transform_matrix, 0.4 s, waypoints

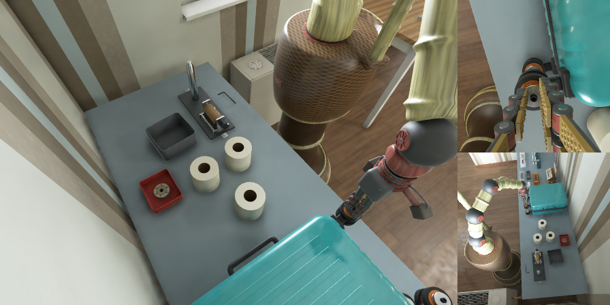R 278 605 218, 0 0 -100, 100 8 0, 16. Base. Camera 652 736 828, -17 -54 -83, -95 32 -2
matrix: -0.080 0.997 -0.001 0.278 0.997 0.080 -0.001 0.605 -0.001 -0.001 -1.000 0.218; gripper: 0.016
base: 0.000 0.000 0.000

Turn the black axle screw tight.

matrix: -0.872 0.490 0.000 0.273 0.490 0.872 -0.003 0.602 -0.001 -0.003 -1.000 0.220
